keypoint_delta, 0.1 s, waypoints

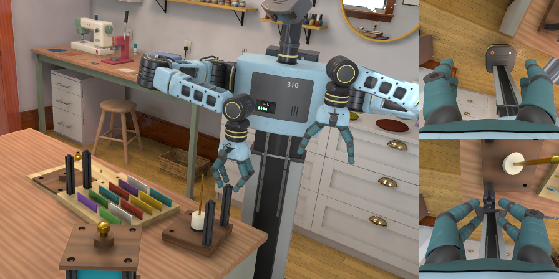R 106 557 1106, 1 100 -1, -89 1 45, 29, tips 18 -23 131, 19 23 131, -19 22 131, -19 -23 131. L 348 435 1089, 0 100 0, -96 0 29, 112, tips 19 66 131, 19 -66 131, -19 -66 131, -19 66 131. Base. Camera 712, 3 36 93, 100 -8 0

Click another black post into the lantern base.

R472460509492501503500499499t500500500i500500500m500500500r500500500 L500500500500500499500500499 B501500500
